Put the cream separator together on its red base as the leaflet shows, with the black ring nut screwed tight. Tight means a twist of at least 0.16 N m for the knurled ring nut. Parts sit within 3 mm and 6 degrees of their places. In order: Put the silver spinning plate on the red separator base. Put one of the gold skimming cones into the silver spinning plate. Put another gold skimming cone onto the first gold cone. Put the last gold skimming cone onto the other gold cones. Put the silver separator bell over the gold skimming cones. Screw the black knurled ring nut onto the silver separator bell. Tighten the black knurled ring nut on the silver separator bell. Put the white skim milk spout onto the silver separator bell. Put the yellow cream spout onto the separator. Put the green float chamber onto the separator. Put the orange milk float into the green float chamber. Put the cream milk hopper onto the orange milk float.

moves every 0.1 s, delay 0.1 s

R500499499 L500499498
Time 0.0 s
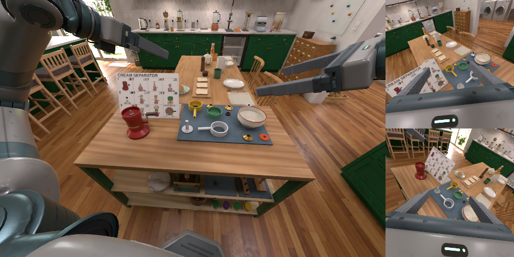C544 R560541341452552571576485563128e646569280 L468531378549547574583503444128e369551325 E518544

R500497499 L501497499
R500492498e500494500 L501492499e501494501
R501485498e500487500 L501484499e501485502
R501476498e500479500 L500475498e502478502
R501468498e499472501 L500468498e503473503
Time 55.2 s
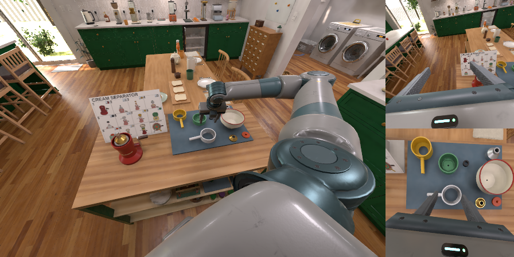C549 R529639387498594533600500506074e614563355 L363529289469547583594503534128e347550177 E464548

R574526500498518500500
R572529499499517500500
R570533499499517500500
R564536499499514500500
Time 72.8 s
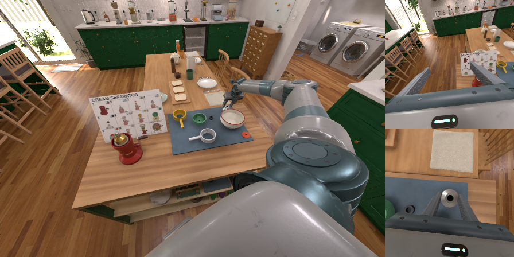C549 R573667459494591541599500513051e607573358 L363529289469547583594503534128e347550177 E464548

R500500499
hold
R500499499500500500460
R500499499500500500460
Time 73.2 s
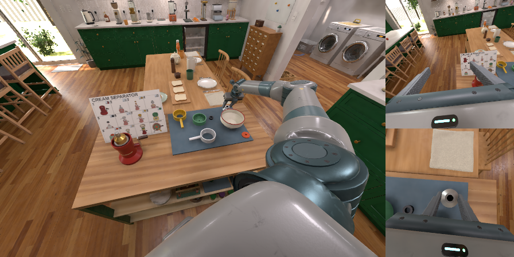C549 R573668459494591541599500513051e606573358 L363529289469547583594503534128e347550177 E464548

R500498499500500500463
hold
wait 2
R500488498
R499475498
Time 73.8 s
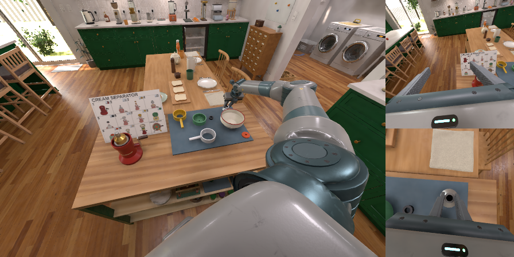C549 R573668459494591540599500513031e606574358 L363529289469547583594503534128e347550177 E464548

R497456497
R493441494500498500500
R485432490500496500500
R478428485500494500500
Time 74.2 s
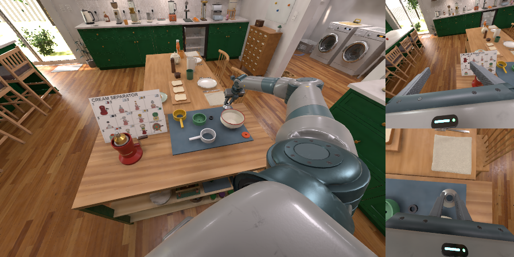C549 R572655458494591541599500514031e611567356 L363529289469547583594503534128e347550177 E464548

R468430480500492500500
R462434476500491500500
R455440472500490500500
R450445468500489500500
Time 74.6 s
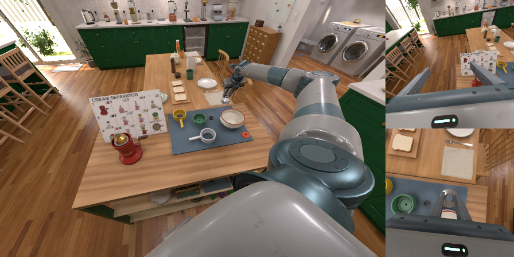C549 R564637454492591541598500521031e614563354 L363529289469547583594503534128e347550177 E464548

R445451465500489500500
R441456463499489500500e492490507
R438462461499489500500e487492510
R436467460499489500500e483493513
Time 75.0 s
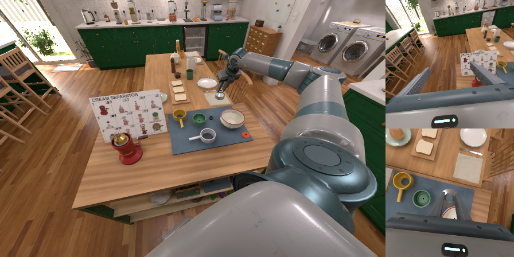C549 R548621444487591540595499532031e615559354 L363529289469547583594503534128e347550177 E464548

R434471459500489500500e481494514
R434474459500490501500
R433477458500490501500
R433479458499490501500
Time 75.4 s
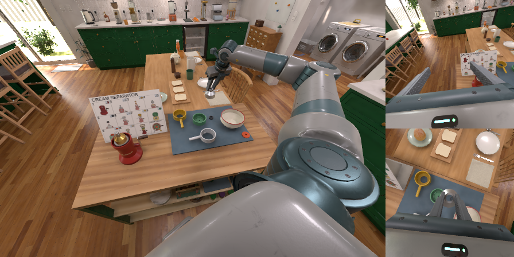C549 R529611432483591538591499542031e610557358 L363529289469547583594503534128e347550177 E464548

R433482457499489500500
R433484457499489500500
R433487456500489500500
R432488457500489500500e456496521
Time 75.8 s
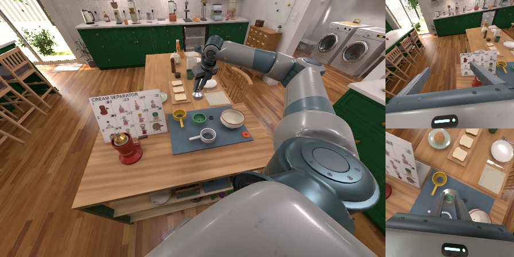C549 R506605418478591535585500553031e597556365 L363529289469547583594503534128e347550178 E464548

R432490457500489500500
R432491457500489500500
R432493456500490501500
R432495456500490501500
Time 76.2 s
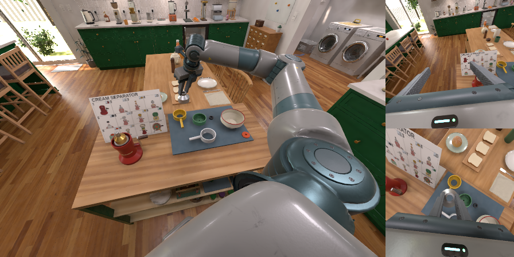C549 R484603405475591532578500562031e583555372 L363529289469547583594503534128e347550177 E464548

R432496456500490501500
R432497456500489500500e437498513
R432498456500489500500
R433499456500489500500
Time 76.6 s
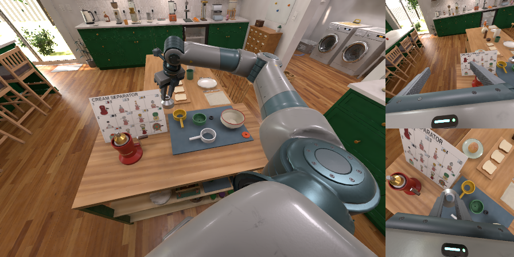C549 R466602394471591530572500569031e569555375 L363529289469547583594503534128e348550177 E464548

R433500457500490501500
R433502457500490501500
R433503457500490501500
R433504456500489501500
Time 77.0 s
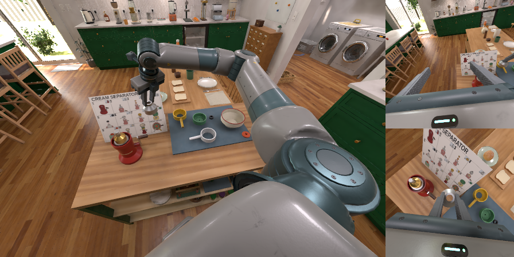C549 R442601379468591526563500578031e544554377 L363528289469547583594503534128e348549178 E464548

R433506456500490501500e431502490
R434507457500491501500e432501487
R438508459500493501500
R443509463500495501500
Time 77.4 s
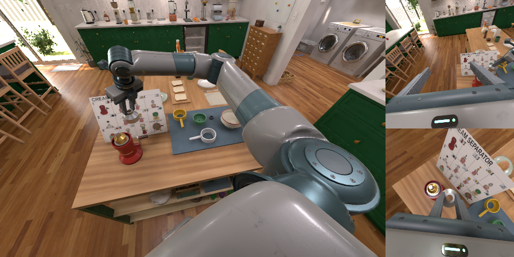C549 R421605366466591522555500584031e523556373 L363529289469547583594503534128e348550177 E464548

R455509470
R467509478
R482509487
R492508493
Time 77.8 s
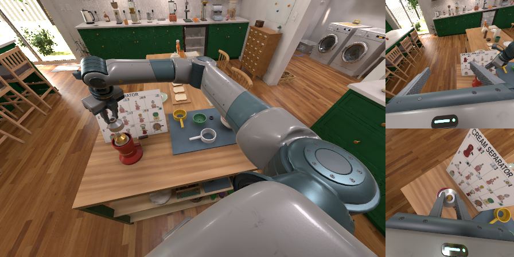C549 R408608358465591521552500586031e513557370 L363530289469547583594503534128e348550178 E464548

R499507498500499500500
R501505499
R501503499
R501502499
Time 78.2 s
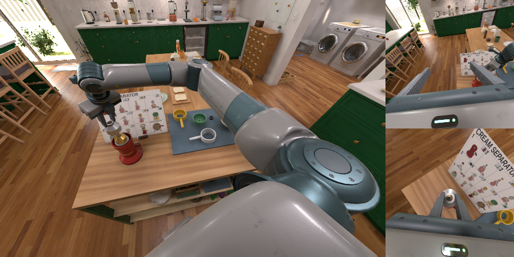C549 R406610356465591521551500586031e510559369 L363529289469547583594503534128e348550178 E464548

hold
hold
hold
hold
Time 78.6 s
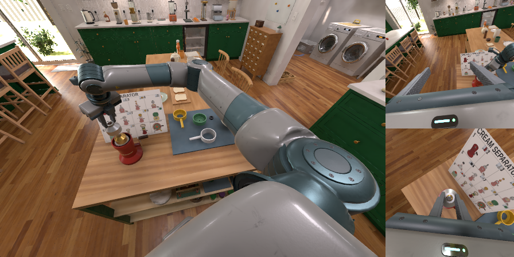C549 R406611356465591521551500586031e510559369 L363529289469547583594503534128e348550177 E464548

hold
hold
R503499500
R503499501
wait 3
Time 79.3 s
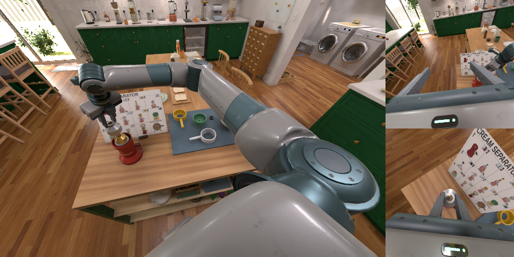C549 R406611356465591521551500586031e510559369 L363529289469547583594503534128e348550177 E464548

R502508499
R502518499
R502532499
R502540500
R502542500
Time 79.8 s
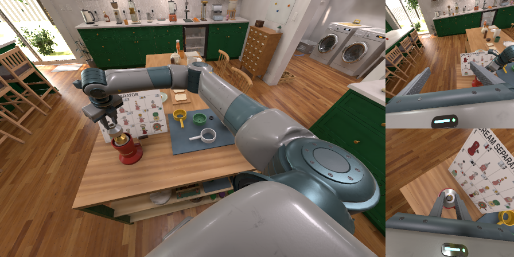C549 R406615356465591521551500586031e511562369 L363529289469547583594503534128e348550178 E464548

R502539500
R502530500
R501520499
R502511499
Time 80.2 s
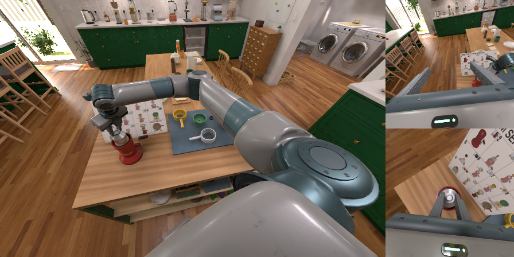C549 R406628356465591521551500586031e511570368 L363529289469547583594503534128e348550177 E464548

hold
R502501500
hold
hold
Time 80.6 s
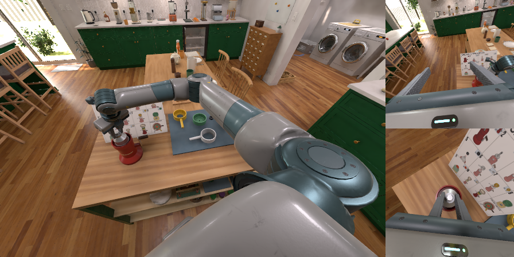C549 R406631356465591521551500586031e511571368 L363529289469547583594503534128e348550178 E464548

hold
hold
R501500500
hold
hold
R501500500500500500514
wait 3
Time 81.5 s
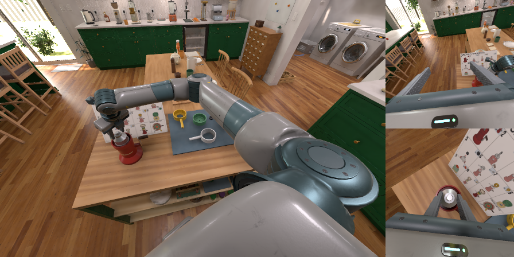C549 R406631357465591521551500586045e511572368 L363529289469547583594503534128e348550178 E464548

R502493500
R502484500
R505475502
R510471505
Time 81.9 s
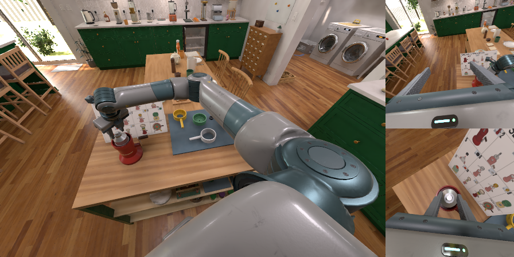C549 R406629357465591521551500586045e511571368 L363529289469547583594503534128e348550178 E464548

R522474512500497500500
R537481521499494499500e539485515
R551489529499488498500e553490517
R561495535498482496500e564492517
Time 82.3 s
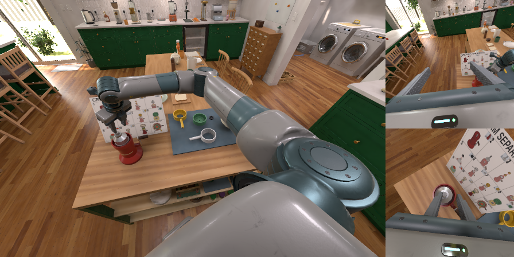C549 R415621362464592519547500588045e521565372 L363529289469547583594503534128e348550178 E464548

R565501536498478495509
R566504536498475494500
R566507535498474494500
R566508536498474494500
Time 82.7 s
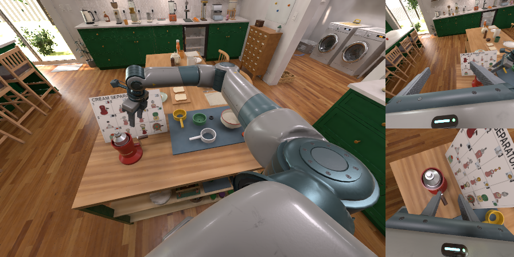C549 R434622373466594509523500597054e541564376 L363529289469547583594503534128e348550177 E464548

R566509536499474494500
R566510537499474494500
R566511536500474494500
R566512537500474494500
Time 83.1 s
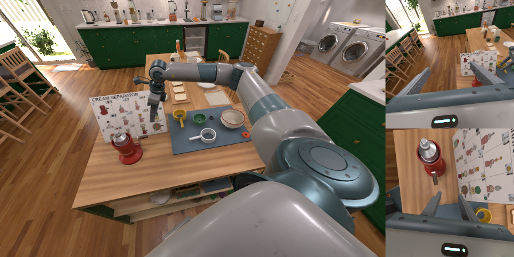C549 R452625383471596500499500600054e555564376 L363529289469547583594503534128e348550177 E464548

R566513537501473493500
R566515537502473493500e530497496
R566516537502473494500
R566516537502474494500
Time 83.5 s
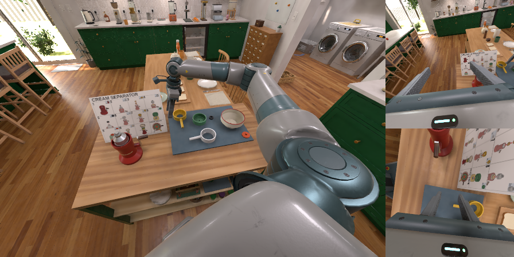C549 R474630396479598493468500595054e569564374 L363529289469547583594503534128e348550177 E464548

R566517537503474494500
R566518537503474494500
R565519537504474494500
R564520538504474495500
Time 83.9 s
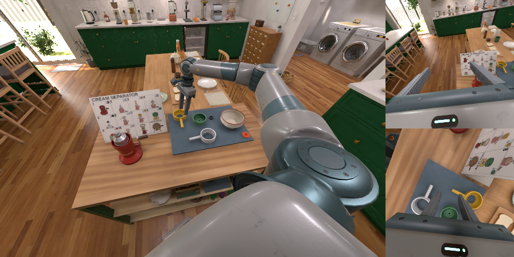C549 R491635406486599491446500584054e576564373 L363529289469547583594503534128e348550177 E464548

R564522537505473495500
R563523537505473495500
R563525537505473495500
R562527538505474496500
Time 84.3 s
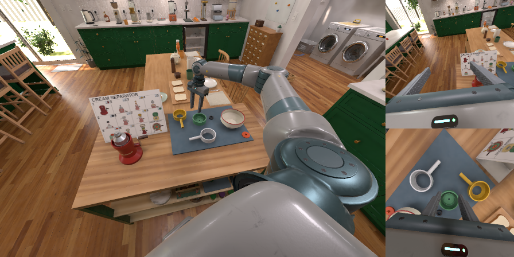C549 R513643419494600493422500563054e583566371 L363529289469547583594503534128e347550177 E464548

R560531537506474496500
R559535536506475497500
R555538533506477497500e505510497
R548542529505482498500
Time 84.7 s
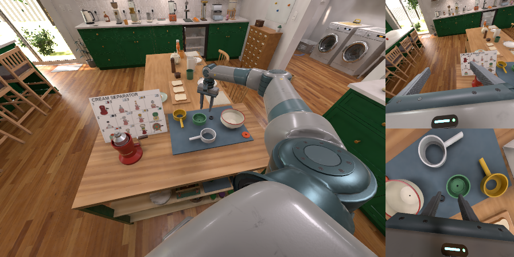C549 R531654431499600497408500540054e586569369 L363529289469547583594503534128e347550177 E464548

R537541522504487498500
R524536514
R512528507
R505520503501498500500
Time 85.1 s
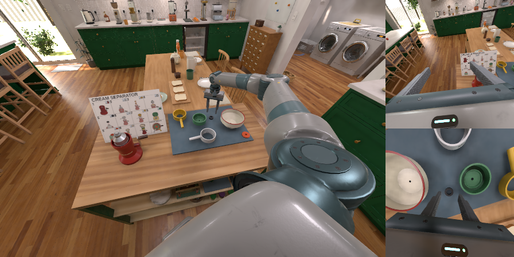C549 R540664436500600499405500530054e586572368 L363529289469547583594503534128e347550177 E464548

R502513501
R501508499
R501505499
hold
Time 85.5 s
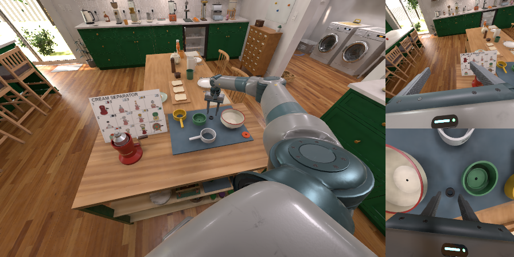C549 R541669437500600500404500529054e584575369 L363529289469547583594503534128e347550177 E464548

R500501499
hold
hold
hold
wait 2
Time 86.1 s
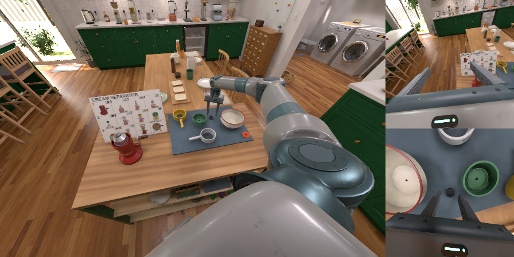C549 R541670437500600500404500529054e584575368 L363529289469547583594503534128e347550177 E464548

R500498498
R499498498
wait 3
R500505498
R500512498
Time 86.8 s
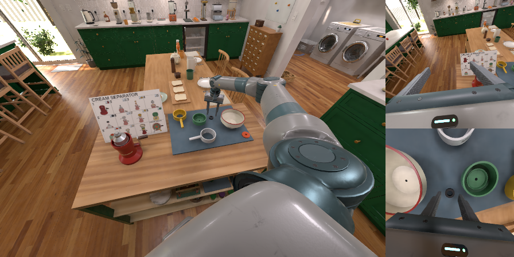C549 R541670437500600500404500529054e584575368 L363529289469547583594503534128e347550177 E464548

R500519498
R499522499
R499519499
R500515499
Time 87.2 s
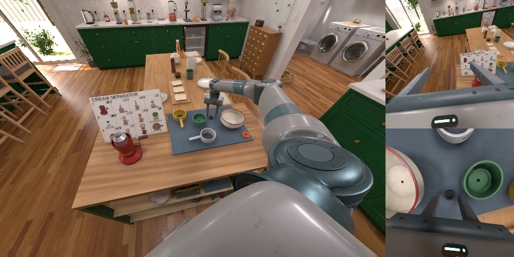C549 R540676437500600500404500529054e582579368 L363529289469547583594503534128e347550177 E464548

hold
hold
hold
hold
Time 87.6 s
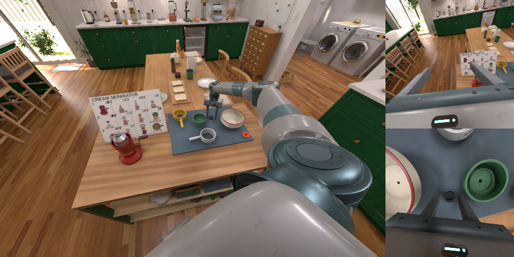C549 R540678437500600500404500529054e581580368 L363529289469547583594503534128e347550177 E464548

R500500499500500500460
R500499499500500500460
R500499499500500500460
R501499499500500500490
R501499499500500500490
R501499499500500500490
hold
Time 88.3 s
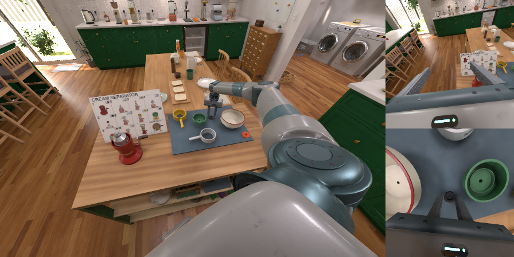C549 R540679437500600500404500529035e581580368 L363529289469547583594503534128e347550177 E464548

R500499499
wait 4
R500488499
R499476498
R493458495501498500500
R485445489500494500500
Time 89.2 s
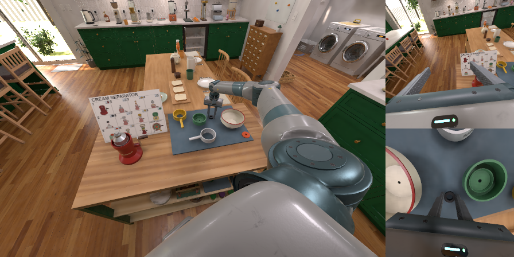C549 R540675437500600500404500529035e583577368 L363529289469547583594503534128e347550177 E464548

R473439482500489500500
R463440475500484500500
R454445470499481500500
R448451467499479500500
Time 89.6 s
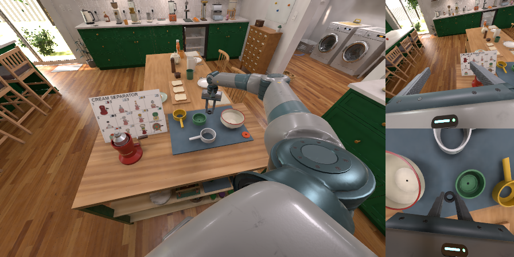C549 R532658432500600501402500517035e587569369 L363529289469547583594503534128e347550177 E464548

R444456464499478500500
R441460462499478500500e478485509
R439464461500477500500e473487510
R438468460500477500500e467489511
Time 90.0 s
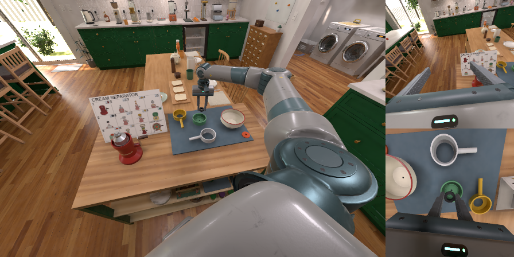C549 R517646423500600501400500497035e584566370 L363529289469547583594503534128e347550177 E464548

R437471459500477500500e463491511
R437473459499477500500e461491510
R436475459499478500500
R436476459499478500500
